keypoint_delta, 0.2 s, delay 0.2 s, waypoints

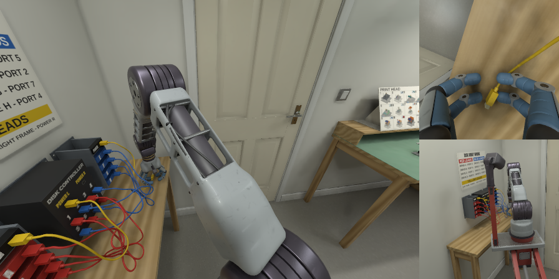R -294 595 573, -1 100 0, -81 0 -58, 23, tips 18 -20 131, 18 20 130, -18 19 131, -18 -20 130. Base. Camera 1414, 0 51 86, 100 0 0

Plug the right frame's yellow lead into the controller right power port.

R500501501496500496503500501t500500500i500501502m500500500r500500499 B500500500
